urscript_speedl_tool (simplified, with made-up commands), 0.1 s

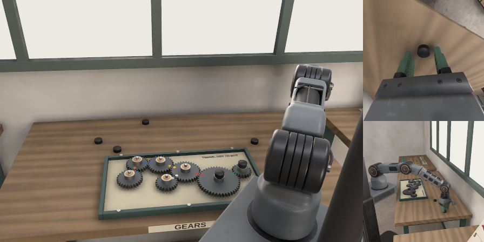R 484 677 1111, 0 100 0, 66 0 -75, 46. Base. Camera 710, 1 51 86, 100 -2 0

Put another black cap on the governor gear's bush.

speedl(in_tool([0.001, 0.000, 0.038, 0.00, 0.00, 0.00]), a=5)
rq_move(239)
set_base([0.000, 0.000, 0.00])
